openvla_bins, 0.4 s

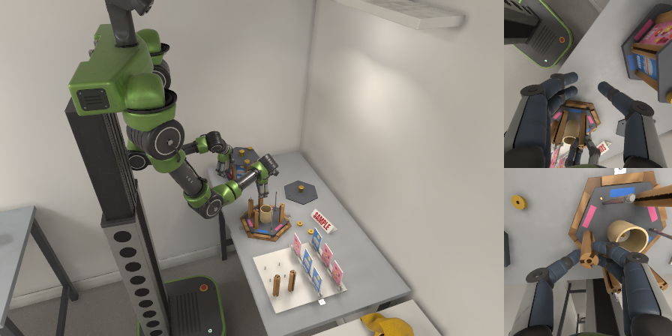R 44 125 1568, 0 80 60, 33 56 -76, 14, tips 0 -16 144, 12 15 146, -12 15 146. L -132 23 1642, -1 80 60, 58 -49 65, 29, tips 0 24 145, 12 -23 147, -12 -23 147. Base. Camera 2020, 1 -80 -60

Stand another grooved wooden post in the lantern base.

127 129 128 128 128 128 1 128 114 133 128 140 134 128 139 133 128 128 128 128 128 128 59 128 128 128 128 128 128 128 128 128 128 128 128
